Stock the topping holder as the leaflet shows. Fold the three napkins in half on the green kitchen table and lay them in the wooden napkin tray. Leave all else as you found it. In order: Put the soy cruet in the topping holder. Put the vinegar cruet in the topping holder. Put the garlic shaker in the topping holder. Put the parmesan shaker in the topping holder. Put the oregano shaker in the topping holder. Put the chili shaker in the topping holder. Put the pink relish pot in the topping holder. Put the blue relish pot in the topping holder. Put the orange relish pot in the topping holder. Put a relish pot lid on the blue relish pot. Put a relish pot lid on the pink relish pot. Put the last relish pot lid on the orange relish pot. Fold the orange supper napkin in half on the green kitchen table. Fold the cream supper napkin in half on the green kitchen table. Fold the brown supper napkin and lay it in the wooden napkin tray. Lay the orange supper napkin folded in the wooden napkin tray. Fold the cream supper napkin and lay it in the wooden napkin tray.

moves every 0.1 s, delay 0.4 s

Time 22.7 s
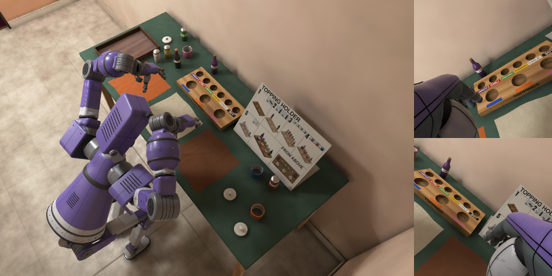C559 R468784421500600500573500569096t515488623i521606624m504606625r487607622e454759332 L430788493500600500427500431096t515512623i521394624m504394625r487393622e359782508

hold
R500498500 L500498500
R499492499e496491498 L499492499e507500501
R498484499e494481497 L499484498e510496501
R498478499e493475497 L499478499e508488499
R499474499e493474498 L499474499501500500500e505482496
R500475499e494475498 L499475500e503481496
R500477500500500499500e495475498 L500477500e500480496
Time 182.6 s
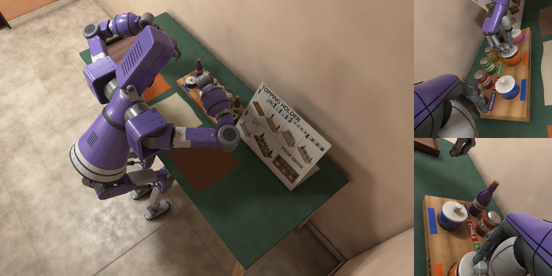C559 R490823508500600501511499599006t514536625i523557625m506557626r490543556e513787414 L444809558500600500404501528052t515487624i524420625m506420626r490460566e350778568

hold
R500500500500500500500
hold
hold
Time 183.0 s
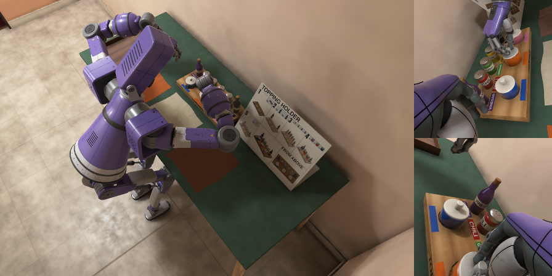C559 R489825508500600500511500599006t514536625i523557625m506557626r490543556e513788414 L444809558500600500404501528052t515487624i524420625m506420626r490460566e350778568

Rt501511497i499493498m500494498
Rt500504499i500498499m500498499
Rt500499500i500501500m500501500
Rt500499500i500502500
Rt500499500i499502500m500502500
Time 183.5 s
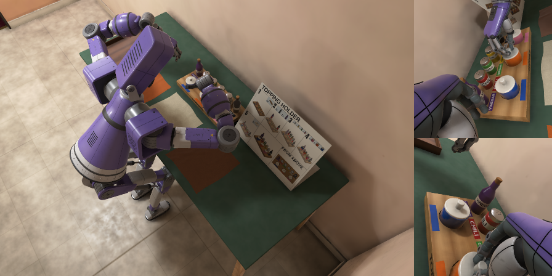C559 R489825508500600500511500599006t514536625i523557625m506557626r490543556e513788414 L444809558500600500404501528052t515487624i524420625m506420626r490460566e350778568

Rt500498500i499502500m500502500
Rt500495499i500506499m500507499r500499502
Rt501492499i500509500m500510499r500499505
Ri501507500m500507499r500497506
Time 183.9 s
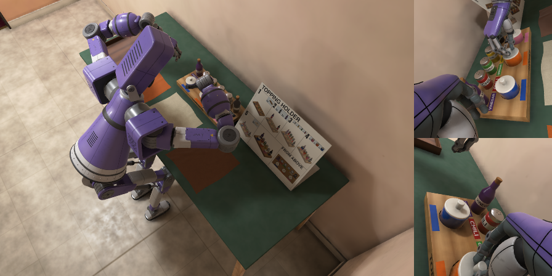C559 R489825508500600500511500599010t514533625i524559626m506558626r490543556e513788414 L444809558500600500404501528052t515487624i524420625m506420626r490460566e350778568

Rt501497500r500498506
Rr500499505
Rr500500504
hold
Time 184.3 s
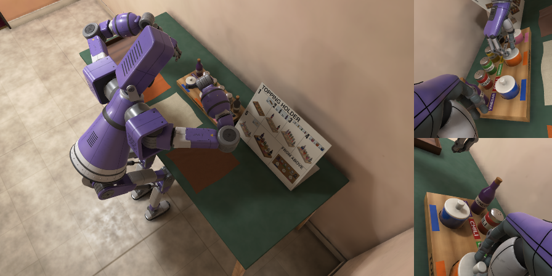C559 R490825508500600500511500599020t514529624i523564625m506565625r490542558e513788414 L444809558501600500404501528052t515487624i524420625m506420626r490460566e350778568

hold
R500489500t500494500i500506500m501506500
R500478499500499500500t500488500i500511500m501511500e501485501
R497475498500496500500t500486500i500514500m500514500
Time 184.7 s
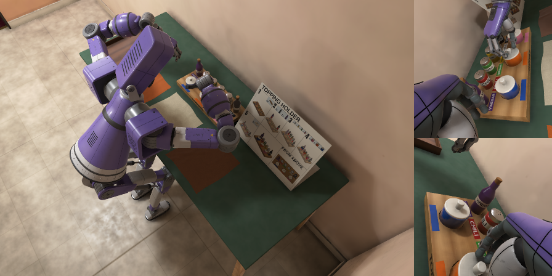C559 R490825508500600500511500599027t515526624i524568625m506568625r490540565e513788414 L444809558500600500404501528052t515487624i524420625m506420626r490460566e350778568

R495480496500492500500
R492486494500488500500
R489490493500485500500i500501500
R487492492500483500500
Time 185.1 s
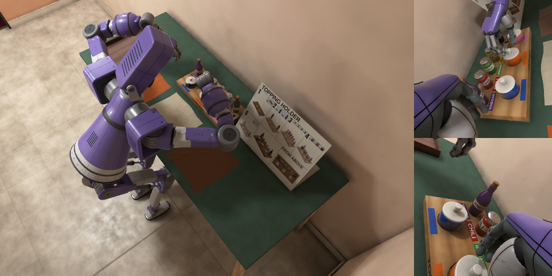C559 R489820508500600500511500599038t515521624i524574625m506573625r490540566e513785414 L445809558500600500404501528052t515487624i524420625m506420626r490460566e350778568

R487492492500483501500
R488493493499484501500
R490494494499485500500
R490494494500486500500
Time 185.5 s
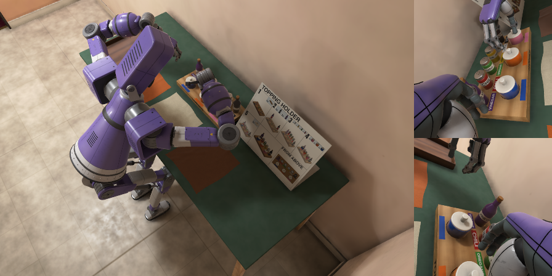C559 R486814505500600500494500600057t515511624i524583625m506583625r490540566e513782413 L445809558500600500404501528052t515487624i524420625m506420626r490460566e350778568

R491494494500488500500
R495497496500493500500
hold
hold
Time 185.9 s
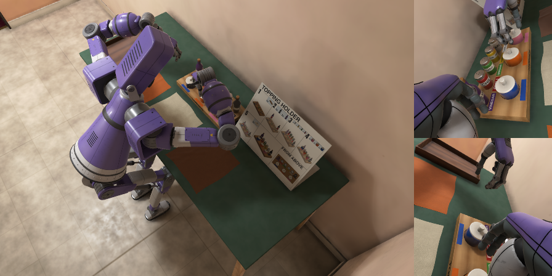C559 R481811502500600500471500596057t515511624i524583625m506583625r490540566e513782412 L444809558500600500404501528052t515487624i524420625m506420626r490460566e350778568

hold
B499501500
B497503500
B494508500
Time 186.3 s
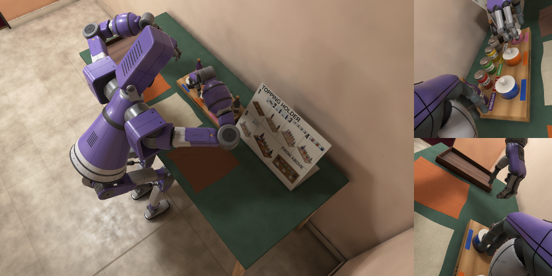C559 R479809501500600500460500592057t515511624i524583625m506583625r490540566e513782412 L444809558500600500404501528052t515487624i524420625m506420626r490460566e350778568

B490512500
B487517500
B484521500
B481524500
B479527500
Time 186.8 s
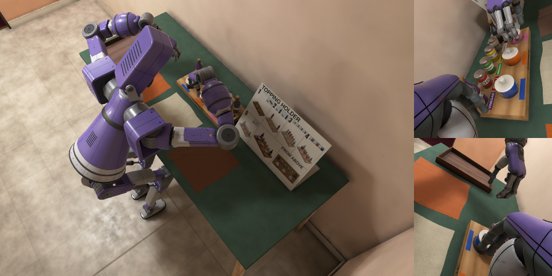C559 R477809501500600500460500592057t515511624i524583625m506583625r490540566e512782413 L443809558500600500404500528052t515487624i524420625m506420626r490460566e349778568

B476530500
B474533500
B473535501
B471537501
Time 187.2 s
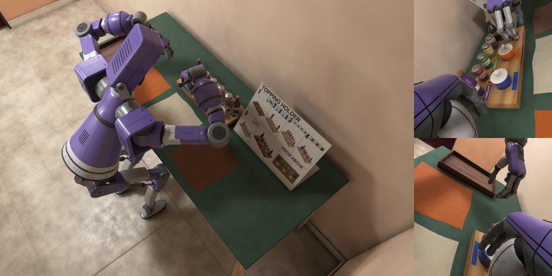C559 R467809504500600500460500592057t515511624i524583625m506583625r490540566e502782416 L433809561500600500404500528052t515487624i524420625m506420626r490460566e339778571

B470539500
R499499500 B470539500
B469539500
B469539500
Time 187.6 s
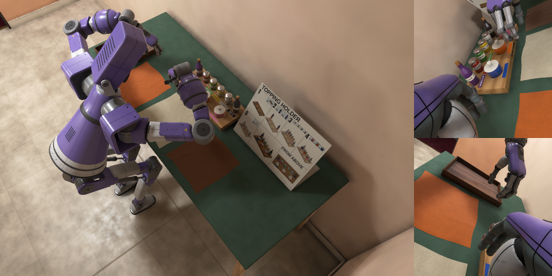C559 R451809508500600500460500592057t515511624i524583625m506583625r490540566e485782420 L416809566500600500404500528052t515487624i524420625m506420626r490460566e322778576

B470538500
B471538500
B472537500
B473534500
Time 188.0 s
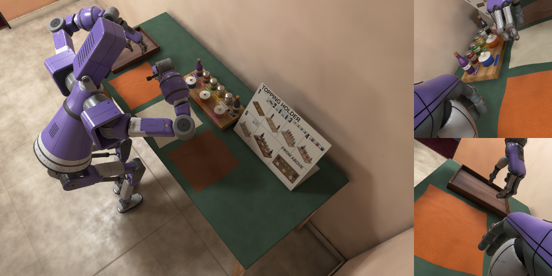C559 R430809514500600500460500592057t515511624i524583625m506583625r490540566e465782426 L396809572500600500404500528052t515487624i524420625m506420626r490460566e302778582

B475532500
B477529500
B480526500
B483522501
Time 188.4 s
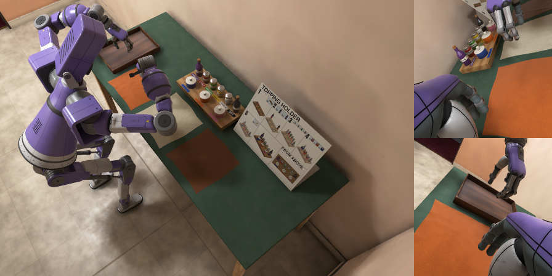C559 R408809521500600500460500592057t515511624i524583625m506583625r490540566e441782433 L374809578501600500404501528052t515487624i524420625m506420626r490460566e278778588

B486518501
B488515500
B491511500
B495507500
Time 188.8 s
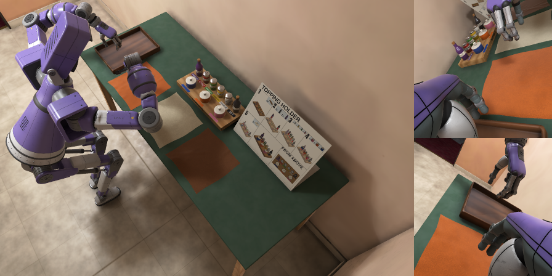C559 R395809524500600500460500592057t515511624i524583625m506583625r490540566e430782436 L361809581501600500404501528052t515487624i524420625m506420626r490460566e267778591

hold
hold
hold
hold
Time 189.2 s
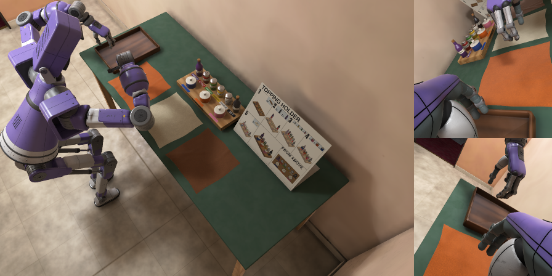C559 R387809527500600500460500592057t515511624i524583625m506583625r490540566e422782438 L352809584501600500404501528052t515487624i524420625m506420626r490460566e258778594

hold
hold
R500501500 L502501499
R499504500500499500500 L509503496500503500500t500503500i500498500m500497500
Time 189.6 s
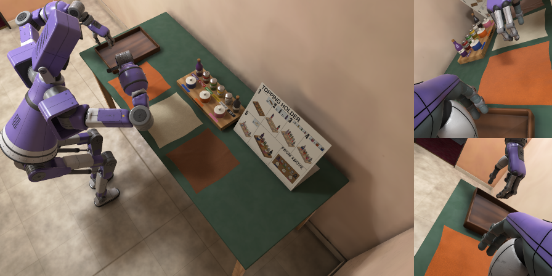C559 R387809527500600500460500592057t515511624i524583625m506583625r490540566e421782439 L352809584500600500404501528052t515487624i524420625m506420626r490460566e258778594

R498508501500498500500 L518507492500505500500
R497510501500497500500 L524509490500507500500t500502500m500498500
R497511501500497500500 L525510489500507500500
R497511501500497500500 L525509489500507500500
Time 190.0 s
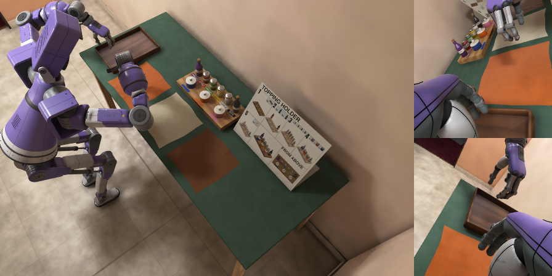C559 R386809527500600500460500592057t515511624i524583625m506583625r490540566e421782439 L353809584501600500404501528053t515487624i524419625m506420626r490460566e258778594

R497512502500496500500 L526509489500508500500
R497512502500496500500 L528510488500508499500
R497513501501497500500 L529511488500508499500
R496514501501497501500 L530512487500509500500e535503502
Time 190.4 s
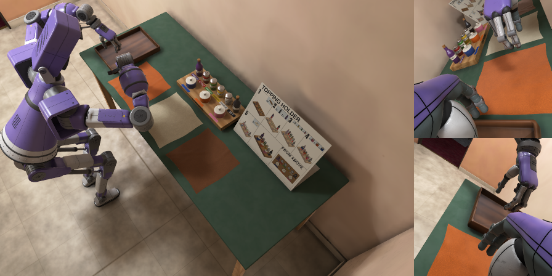C559 R385814527500600500456500590057t515511624i524583625m506583625r490540566e421784439 L362813580500600500407500538057t515489624i524418625m506417626r490460566e267780597

R496514501500496501500 L532512486500509500500
R496514502500496500500 L533512486500509499500
R496515502500496500500 L533512486500510499500
R496515502500496500500 L533512486500510500500
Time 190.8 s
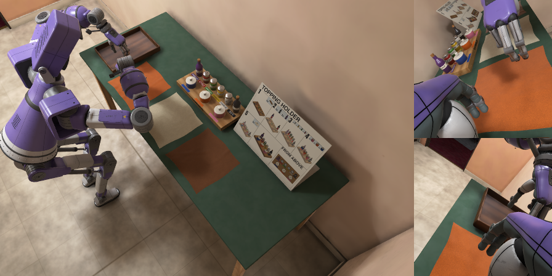C559 R384820528500600501451499587057t515511624i524583625m506583625r490540566e421789440 L376818574500600499414500550057t515489624i524418625m506417626r490460566e284782599

R496515502500496500500 L533512486500509500500
R496514501500496500500 L532512486500509499500
R496514501500496500500 L532512486500509499500e536504489
R497514501501497500500 L531512486500509499500
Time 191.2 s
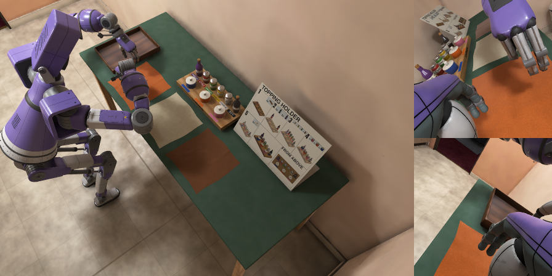C559 R382825529499600501447499585057t515511624i524583625m506583625r490540566e421791441 L388822569500600499421501561057t515489624i524418625m506417626r490460566e297785598

R498514501500497500500 L530511487501509500500
R499513500500498500500e499503499 L528511488500508500500
R499512500 L526511489500507499500
R500511500 L520513492500506499500
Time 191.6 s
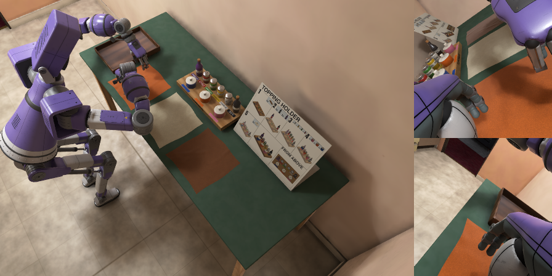C559 R380831529499600501442499581057t515511624i524583625m506583625r490540566e420795442 L402827563500600499429501571057t515489624i524418625m506417626r490460566e313787594

R500512500 L514517494500504500500
R500511500 L508520497500502500500
R500510500 L503522499
L501515500
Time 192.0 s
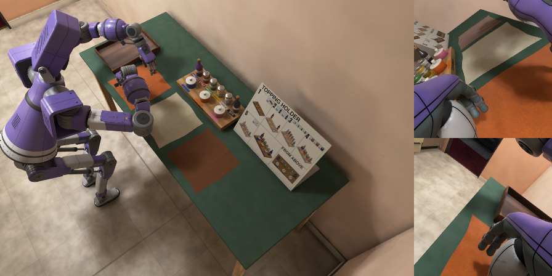C559 R380836530499600501440499580057t515511624i524583625m506583625r490540566e420797442 L413832558501600499438501579057t515489624i524418625m506417626r490460566e326789588

R500502500
hold
hold
R500501500 L500501500
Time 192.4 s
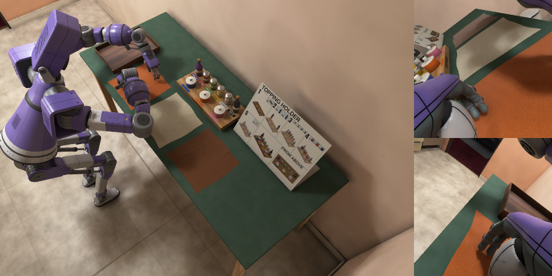C559 R380841530499600501440499580057t515511624i524583625m506583625r490540566e419800441 L416841557500600499440501580057t515489624i524418625m506417626r490460566e331794583

R500502501 L500502500
R500503501 L500503500
R500503500 L500503500
R500503500 L500503500
R500503500 L500503500
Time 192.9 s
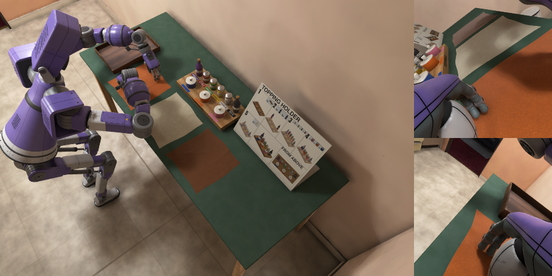C559 R380841530499600501440499580057t515511624i524583625m506583625r490540566e419800441 L416841556500600499440501580057t515489624i524418625m506417626r490460566e331795583

hold
hold
Rt500506500i500495500m500495500 L500502500500500500500t500494500i500505500m500505500
hold
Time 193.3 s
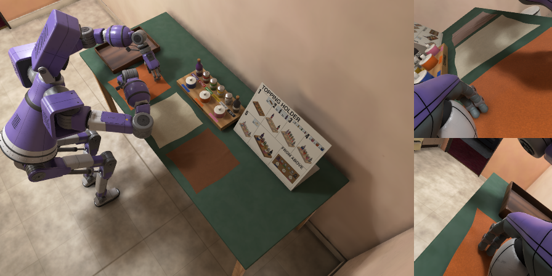C559 R380842530499600501440499580057t515511624i524583625m506583625r490540566e419800441 L416842556501600499440501580057t515489624i524418625m506417625r490460566e331795583

R500502499i500495500 Li500505500m500505500
Rt500501500i500495500m500495500 Li500505500m500505500
R500502500i500495500m500495500 Lt500495500i500505500m500505500
Ri500495500m500495500 Li500505500m500506500
Ri500495500m500495500 Lt500495500i500505500m500506500
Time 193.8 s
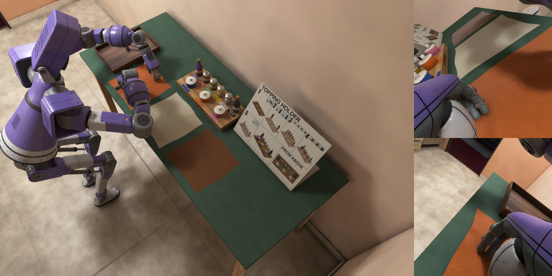C559 R380842530500600501440499580052t515512624i524579625m506579625r490540566e419800441 L416842556501600499440501580052t515488624i524422625m506421626r490460566e331795583

Ri500494500m500495500 L500502500i500505500m500506500
Rm500495500 Lt500494500i500505500m500506500
Ri500494499m500495500 Lt500494500i500505500m500506500
Ri499493499m500495500 Lt500494500i500505500m500506499
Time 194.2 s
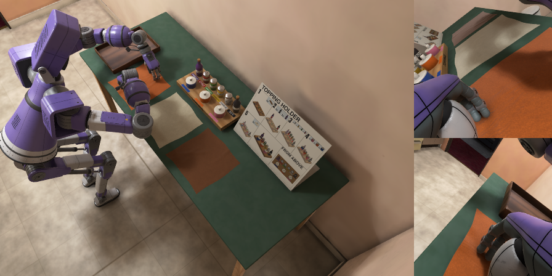C559 R380842530499600501440499580049t515511624i524577626m506574625r490540566e419800441 L416842556501600499440501580046t515487625i524428625m506425626r490460566e331795583

Rm500495500 Lt500494500i500505500m500507499
Ri500496500m500495500 Lt500493500i500505500m500506500
Ri500496500m500495500 Lt500493500i500505500m500505500
Ri500496500m500495500 Lt500492500i500506500m500505500
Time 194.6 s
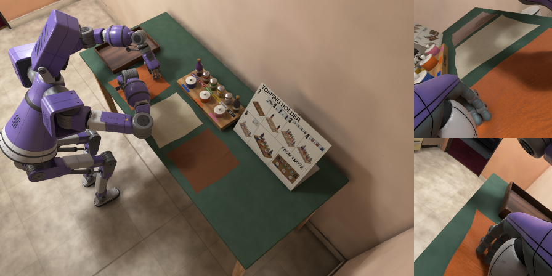C559 R380842530499600501440499580044t515511624i524573625m506567625r490540566e419800441 L416842556501600499440501580036t515483625i524434625m506430626r490460566e331795583

Ri500496500m500495500 Lt500490499i500506500m500506500
Ri500496500m500500499 Lt500489499i500506500m500506500
Ri500496500m500500499 Lt500489499i499506500m500506500
Ri500496500 Lt500491499i499507499m500506499
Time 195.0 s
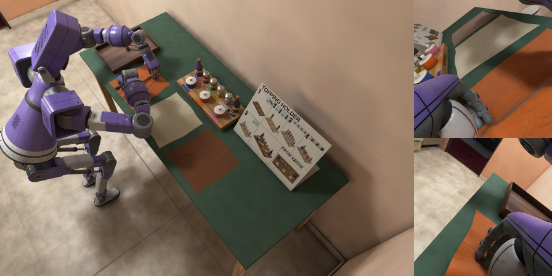C559 R380842530499600501440499580038t515511624i524566625m506563626r490540566e419800441 L416842557501600499440501580027t515481625i524440626m506437626r490460566e331795583

Ri500496500 Lt500491499i500507498m500506499
Ri500495500 Lt500491499m500506499
Ri500494500 Lt500491499m500505500
Rt500505500i500498499 Lt500491499m500505500
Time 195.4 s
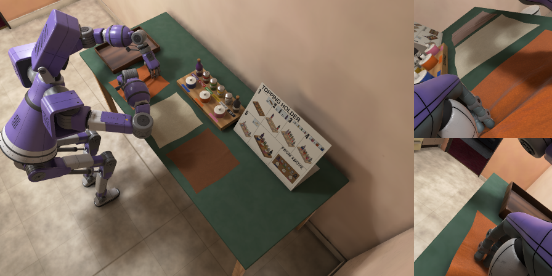C559 R380842530499600501440499580034t515513624i524562625m506562625r490540566e419800441 L416842557500600499440501580014t515474625i524447626m506444626r490460566e331795583

Rt501510499i499496498m500497499r500500499 Lt500491499
Rt501514499i499494498m500495499r500500497 Lt500492500
Rt500506500i500499500m500496500r500500501 Lt500491499
Rt500507500m500497501 Lt500490499i500497501
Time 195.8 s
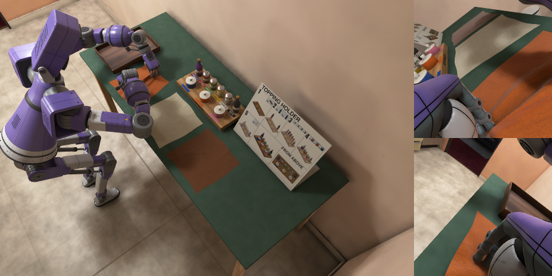C559 R380842530499600501440498580034t515512624i524560626m506562625r490540566e419800441 L416842557500600499440501580003t515470625i524453624m507451625r490460566e331795583

Rt500501500m500497501r500500502 Lt500488498
Ri500502500m500496500 Lt501490497i499500500m499504498
Rm500495500 Lt501486495i498503499m499506497r500500498
Rt500502500m500495500 Lt501483494i498505498m499508496r500500497
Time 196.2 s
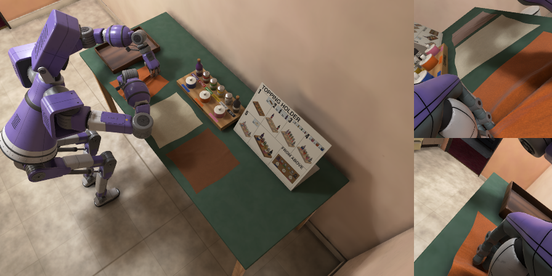C559 R380842529500600501440499580023t515519624i524557625m506558625r490540565e419800441 L416842556501600499440501580000t515466626i524453624m507451626r490460566e331795583

Rm500495500
Rm500495500 Lr500500497
Ri500501500m500495500 Lr500500497
Rt500508500i500498500m500498499r500500499
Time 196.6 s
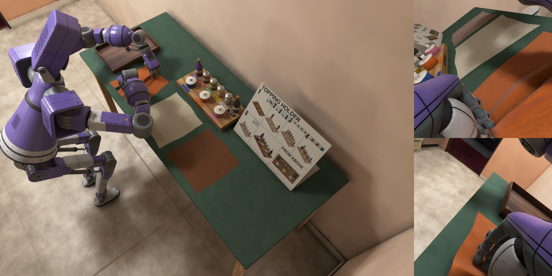C559 R380842530500600501440499580022t515519624i524559625m506553625r490540566e419800441 L416842557501600499440501580000t515464626i523451625m507451626r490460565e331795583

Rt501512498i499496499m500496497r500500497 Lr500500497
Rt501513498i499494499m500496497
Rt501512498i499495499m500496498r500500497 Lr500499497
Rr500500497
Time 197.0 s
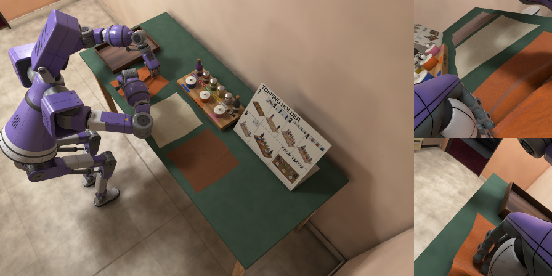C559 R380842530499600501440499580017t515522624i524559625m506549626r490540566e419800441 L416842557501600499440501580000t515464626i523451625m507451626r490460561e331795583

Rt501507499i500497500m499497500r500500497 Lr500499498
Rm499497500r500500497 Lr500499499
Rt501506499i500497500r500501497 Lr500499499
Rt501507498i500497499 Lr500498499
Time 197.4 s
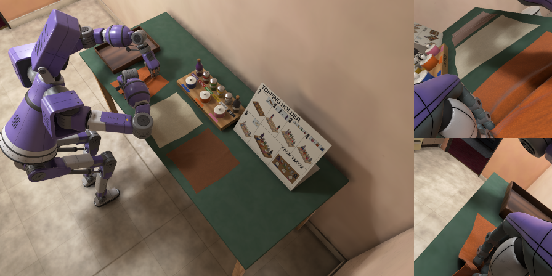C559 R380842530500600501440499580002t515532623i523553624m506545623r490540562e419800441 L416842557501600499440501580000t515464626i523451625m507451626r490459557e331795583

Rr500501498
Rt501508498r500501498
hold
Rr500501499
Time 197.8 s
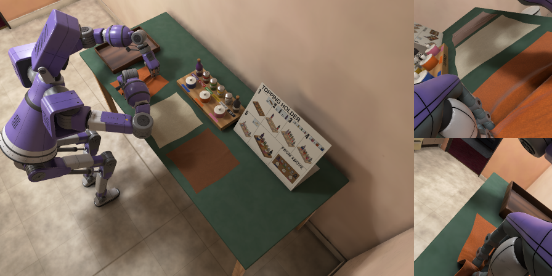C559 R380842530500600501440499580000t515533623i523550624m505544624r490541558e419800441 L416842557501600499440501580000t515464626i523451625m507451626r490457556e331795583

Rr500501499
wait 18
R499499500 L500500500
R499496500 L500498500
R500494500 L500496500
R500494500 L500494500t501484495
R500494500i500499500 L500493500
R500494500 L500494500
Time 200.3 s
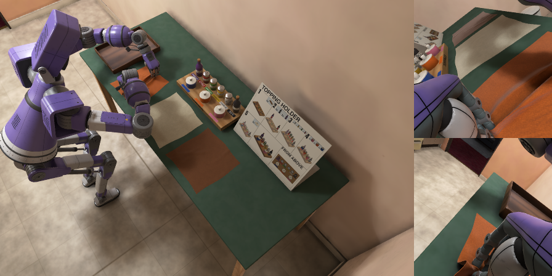C559 R380842530499600501440499580000t516533623i523550624m505544624r490543556e419800441 L416842557501600499440501580000t515464626i523451625m507451626r490456556e331795583

R500494500 L500494500
R500495500 L500495500e500494501
R500497500i499499500 L500497500
hold
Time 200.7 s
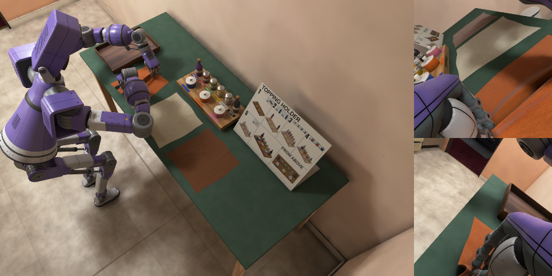C559 R380840530499600501440499580000t517535623i523549624m505545624r490543556e419799441 L416840556501600499440501580000t515464626i523451625m507451626r490456556e331794584

hold
R501495499i500498499 L501494499
R502489498 L502488498
R502485497 L503485497
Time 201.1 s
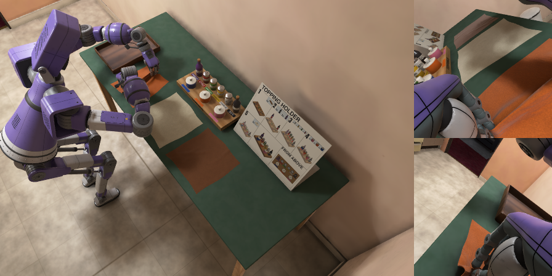C559 R380838530499600501440499580000t517535623i523549624m505545624r490543556e419798442 L416838556501600499440501580000t515464626i523451625m507451626r490456556e331792584

R502485497 L503486497
R503484496 L503484496
R504483495 L503483496
R504482494 L504482494
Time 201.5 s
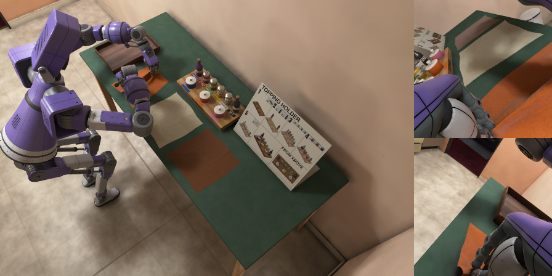C559 R380834529499600501440499580000t517535623i523549624m505545624r490543556e420796441 L417834556501600499440501580000t515464626i523451625m507451626r490456556e332790584

R504483494e502489494 L505483494
R505482494e502488494 L505482493
R505483493 L505483493
R505483493 L506482492
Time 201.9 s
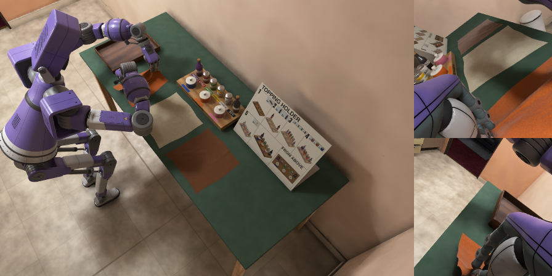C559 R382828527499600501440499580000t517535623i523549624m505545624r490543556e420794440 L418828554501600499440501580000t515464626i523451625m507451626r490456556e333788583

R505484493 L506483493
R506485493 L505485494e505488496
R505486494 L504486494
R504487494 L504487494
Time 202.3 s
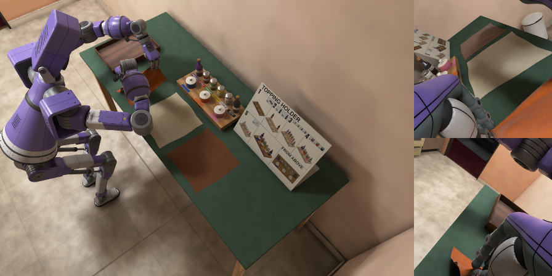C559 R384819524499600501440499580000t517535623i523549624m505545624r490543556e421789437 L420819551501600499440501580000t515464626i523451625m507451626r490456556e336783581

R503488495 L504488495
R502493497 L503493497
hold
L500500500
